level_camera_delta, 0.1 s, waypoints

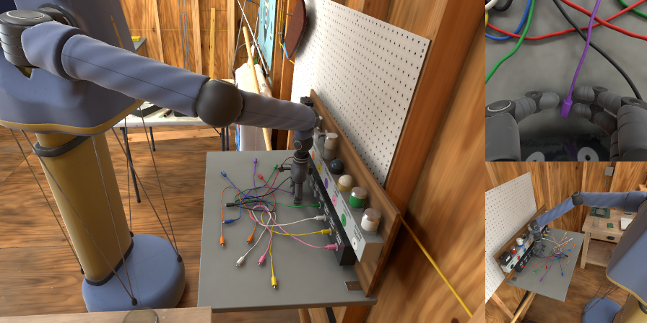R 233 834 1020, 2 100 1, 11 -2 99, 21, tips 0 -22 159, 15 21 160, -15 21 160. Base. Camera 837, 1 54 84, 100 -1 0

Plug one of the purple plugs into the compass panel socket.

R502502502501518504501t500499500i500501500m500501500 B500500500
